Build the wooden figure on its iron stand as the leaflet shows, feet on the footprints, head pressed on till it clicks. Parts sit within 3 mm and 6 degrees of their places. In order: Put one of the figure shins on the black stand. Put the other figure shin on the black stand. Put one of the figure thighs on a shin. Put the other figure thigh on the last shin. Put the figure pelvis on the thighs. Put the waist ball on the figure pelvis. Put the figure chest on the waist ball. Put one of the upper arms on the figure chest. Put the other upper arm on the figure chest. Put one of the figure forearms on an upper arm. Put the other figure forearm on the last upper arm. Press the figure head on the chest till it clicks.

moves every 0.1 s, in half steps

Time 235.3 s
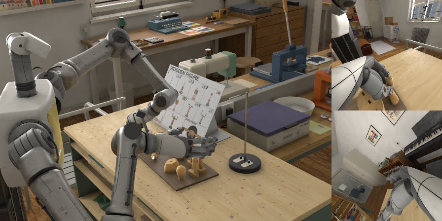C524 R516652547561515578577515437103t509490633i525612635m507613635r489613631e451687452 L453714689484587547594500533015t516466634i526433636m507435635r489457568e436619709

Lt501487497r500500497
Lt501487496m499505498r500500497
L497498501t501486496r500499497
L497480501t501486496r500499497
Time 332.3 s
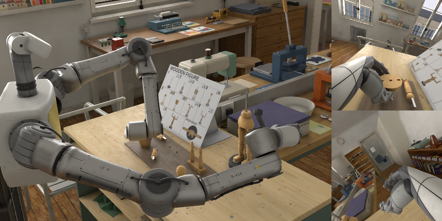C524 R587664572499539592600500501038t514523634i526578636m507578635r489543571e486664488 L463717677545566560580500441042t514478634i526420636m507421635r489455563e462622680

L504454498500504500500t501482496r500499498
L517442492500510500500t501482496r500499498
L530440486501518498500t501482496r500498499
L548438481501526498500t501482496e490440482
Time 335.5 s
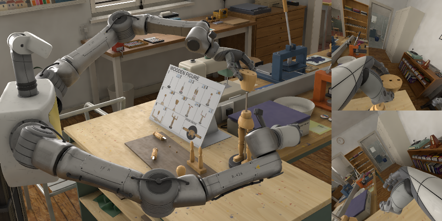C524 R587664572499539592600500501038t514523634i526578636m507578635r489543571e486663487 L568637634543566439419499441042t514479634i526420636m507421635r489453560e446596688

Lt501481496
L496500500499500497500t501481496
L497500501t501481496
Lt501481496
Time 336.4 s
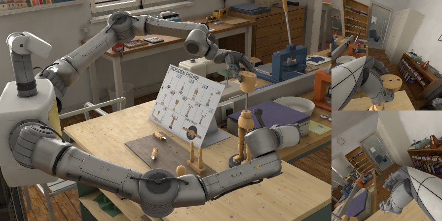C524 R587664572499539592600500501038t514523634i526578636m507578635r489543571e486663487 L568638634545564438419500441042t514479634i526420636m507421635r489453560e446597689

L496504502t501481496
L496506500t501481496
L496504500t501481496
L496502500t501481496
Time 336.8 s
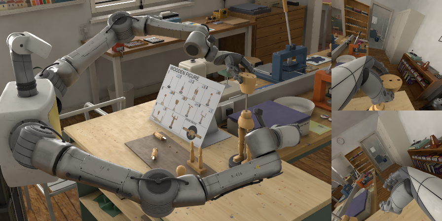C524 R587664572499539592600500501038t514523634i526578636m507578635r489543571e486663487 L568639635545564438419500441042t514479634i526420636m507421635r489453560e446597689

L496504500t501481496
L496504500t501481496
L498504499t501481496
L497504501t501481496
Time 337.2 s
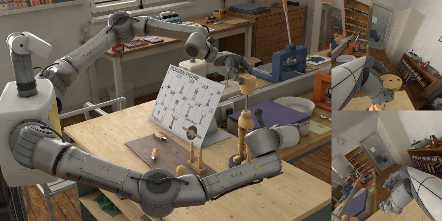C524 R587664572499539592600500501038t514523634i526578636m507578635r489543571e486663487 L568640635545564438419500441042t514479634i526420636m507421635r489453560e446598689

Lt501481496
Lt501481496
Lt501481496
Lt501481496
L496504500t501481496
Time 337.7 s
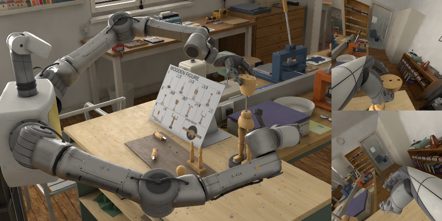C524 R587664572499539592600500501038t514523634i526578636m507578635r489543571e486663487 L568641635545564438419500441042t514479634i526420636m507421635r489453560e446598689

L496516500t501481496
L497530501t501481496
L497546501t501481496
L496552500t501481496e517518492
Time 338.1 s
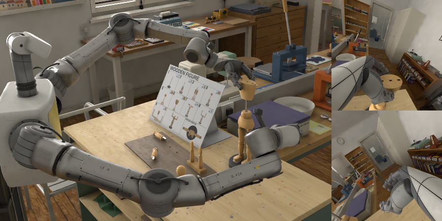C524 R587664572499539592600500501038t514523634i526578636m507578635r489543571e486663487 L568647635545564438419500441042t514479634i526420636m507421635r489453560e447599689

L496552500t501481496e516514489
L497542498t501481496e515516491
L498530499t501481496e514516492
L497520501t501481496e510514495
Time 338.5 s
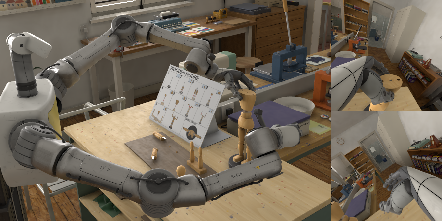C524 R587664572499539592600500501038t514523634i526578636m507578635r489543571e486663487 L568657635545564438419500441042t514479634i526420636m507421635r489453560e449601688

L496512500t501481496e509512496
L496510500t501481496e509512496
L497506501t501481496e508510495
L496504500t500490498i500505499m500504499e507510497
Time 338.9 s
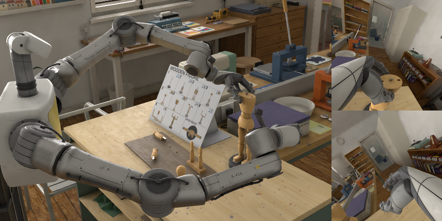C524 R587664572499539592600500501038t514523634i526578636m507578635r489543571e486663487 L568659635545564438419500441042t514479634i526420636m507421635r489453560e450601687

L496502500t500499500i500499500m500500501e507510497
Lt500501500m500499500e507508497
hold
Li500499500m500499499
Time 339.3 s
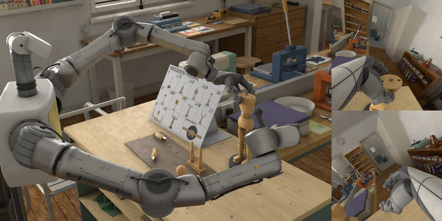C524 R587664572499539592600500501038t514523634i526578636m507578635r489543571e486663487 L568660635545564438419500441046t513481634i526418636m507419635r489453560e450601687

Lt500501500m500499500
Lt499504500i500495500m500495500
Lt499508500i500493500m500492500r500502505
Lt499505500
Lr500501506
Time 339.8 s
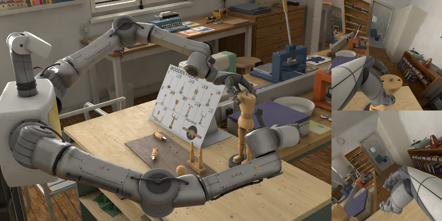C524 R587664572499539592600500501038t514523634i526578636m507578635r489543571e486663487 L568660635545564438419500441060t512487634i526412636m507412635r489455565e450601687

Lt500499500r500501506
hold
Lr500501503
Lr500501502
L494500498
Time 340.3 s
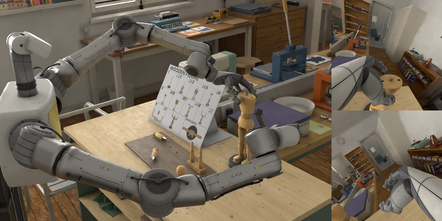C524 R587664572499539592600500501038t514523634i526578636m507578635r489543571e486663487 L568660635545564438419500441059t512486634i526412636m507411635r489456571e450601687

hold
hold
hold
L487478513
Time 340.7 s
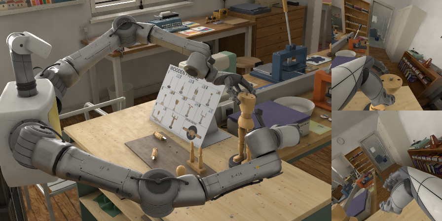C524 R587664572499539592600500501038t514523634i526578636m507578635r489543571e486663487 L568660635545564438419500441059t512486634i526412636m507411635r489457571e450601687

L478460527
L471448534
L471450531
L480466520
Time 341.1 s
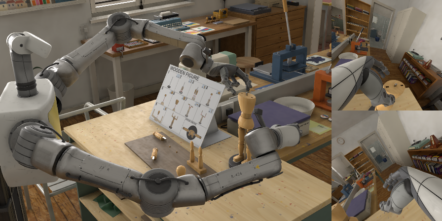C524 R587663572499539592600500501038t514523634i526578636m507578635r489543571e486663487 L563651641546564438420500441059t512486634i526411636m507411635r489457571e443598693

hold
hold
hold
hold
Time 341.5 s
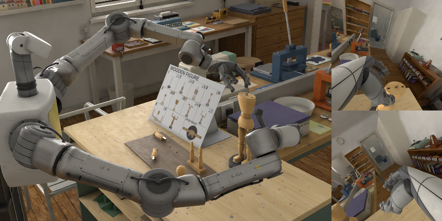C524 R587664572499539592600500501038t514523634i526578636m507578635r489543571e486663488 L563649642545564438419500441059t512486634i526411636m507411635r489457571e442599694

hold
Lt500501500i500499500m500501500
Lt499506501i498493501m499511497
Lt498514501i495484501m498532478
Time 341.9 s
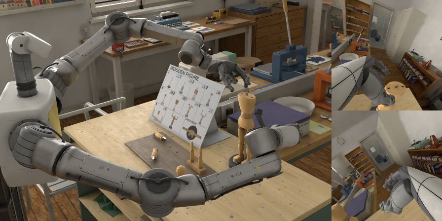C524 R587664572499539592600500501038t514523634i526578636m507578635r489543571e486663487 L563649642545564438419500441060t512488634i525409636m507415635r489457571e442599694

Lt497519499i494480499m499538458
Lt497517498i493485498m501526454
Lm501509470
Lm501501488
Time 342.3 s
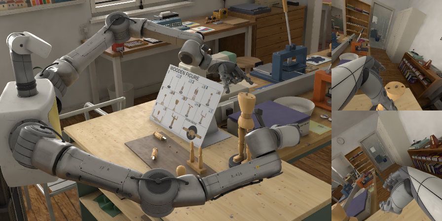C524 R587664572499539592600500501038t514523634i526578636m507578635r489543571e486663487 L563649642545564438419500441073t509509633i517389635m506453585r489457571e442599694

Lm501500495
hold
L491502499499496502500t501495501i500503501
L479506499498488503500t501491501i499507501
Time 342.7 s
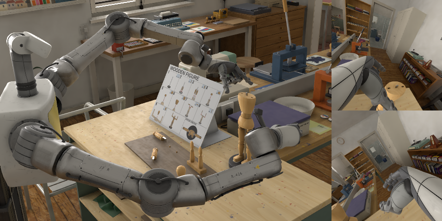C524 R587664572499539592600500501038t514523634i526578636m507578635r489543571e486663487 L562650642546564438420499440071t509509633i517390635m507453580r489457571e442598694

L467512496500480504500t502489500i500509500e495450466
L456518495498472506500t502490500i500510500e496444457
L448520496499466509500t502490500i500509499
L447522497499462509500t502490500i500509500
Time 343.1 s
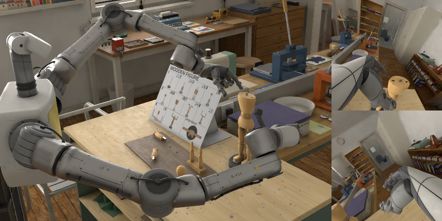C524 R587664571499539592600500501038t514523634i526578636m507578635r489543571e486664487 L555653642554564446432495427051t511495634i516403636m507453580r489457571e440587688

L449524498499462509500t502489500i500510500
L450526497499462509500t502489500i500510500
L448524496500462512500t502490500i500511500
L448524496500462512500t502491500i500506500
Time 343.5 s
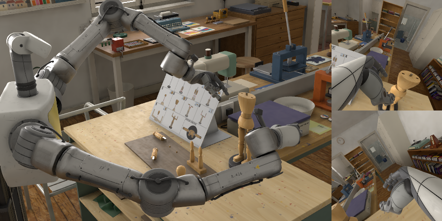C524 R587664572499539592600500501038t514523634i526578636m507578635r489543571e486664488 L545658642563567461455490411031t513482634i516416636m507453580r489457571e440583683

L448524496498462511500i500505500e520486458
L448526496499462509500t500500501i500504500
L450528497499462509500t500499500
L450528497500462512500i500504499
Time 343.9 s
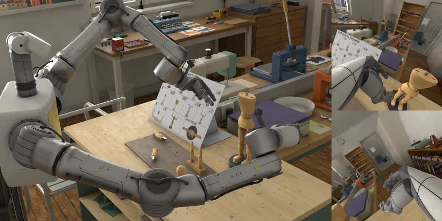C524 R587664571499539592600500501038t514523634i526578636m507578635r489543571e486663488 L535664642567570477481486403024t514478634i517422636m507453580r489457571e443580676

L450528497500462512500t501491498i501509498m500500498r500499498
L450530497498462511500t500499500i499500500m500500501r500499500
L450532497498462511500m500500501r500500501
L450532497498462511500i499495501r500501501
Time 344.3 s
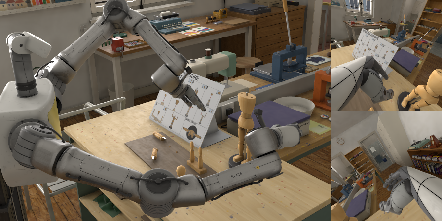C524 R587664571499539592600500501038t514523634i526578636m507578635r489543571e486663488 L525670642566575494509485402020t515474634i516424635m507453580r489456571e447581669

L450532497498462511500
L450534497496462510500t500501500
L452536498496464510500e528522471
L451538499498464511500
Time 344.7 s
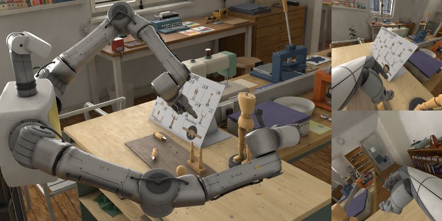C524 R587664571499539592600500501038t514523634i526578636m507578635r489543571e486663488 L515678642561579510536484408022t514476634i516423635m507453580r489457571e452583663

L452538498498462511500
L453538499498462511500
L453540499496462510500
L452540500496462510500
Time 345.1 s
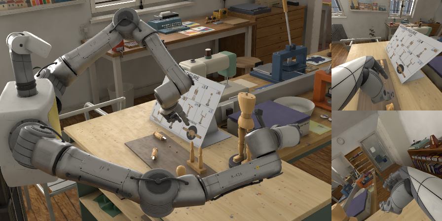C524 R587664571499539592600500501038t514523634i526578636m507578635r489543571e486663488 L506686642551583524560486421022t514476634i516423635m507453580r489457571e457589660

L452540500496462510500
L452542500498464511500
L455542500499464509500
L455544500497464508500
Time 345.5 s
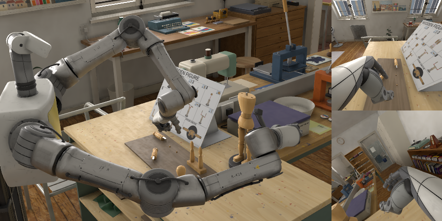C524 R587664571499539592600500501038t514523634i526578636m507578635r489543571e486663487 L496695642538586535580489440022t514476634i516423635m507453580r489457571e461597660

L454544502496464510500
L454544502496464510500
L454544502496462510500
L454546502496462510500e512544515
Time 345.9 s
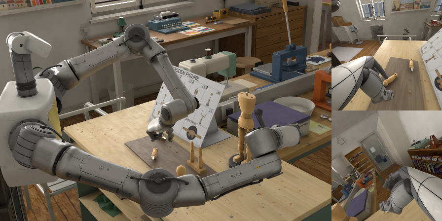C524 R587664571499539592600500501038t514523634i526578636m507578635r489543571e486663487 L486704642522588541593494464022t514476634i516423635m507453580r489457571e465606662

L456544503497464508500
L458542502496466507500
L463536502496470507500
L470528502497476505500
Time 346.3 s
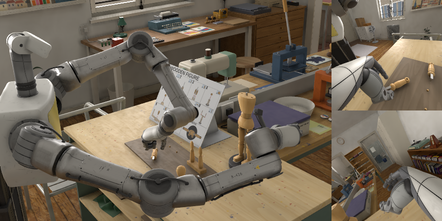C524 R587664571499539592600500501038t514523634i526578636m507578635r489543571e486663487 L477714642506590543599499488022t514476634i516423635m507453580r489457571e466613667

L482516503498486503500
L490506501499494502500
hold
hold
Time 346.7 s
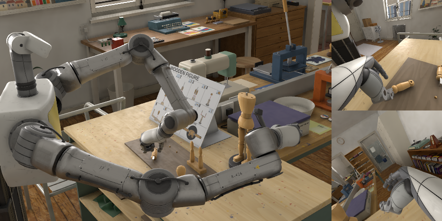C524 R587664571499539592600500501038t514523634i526578636m507578635r489543571e486663487 L474716642502590543600500495022t514476634i516423635m507453580r489457571e466616668

hold
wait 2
L500500504
hold
hold
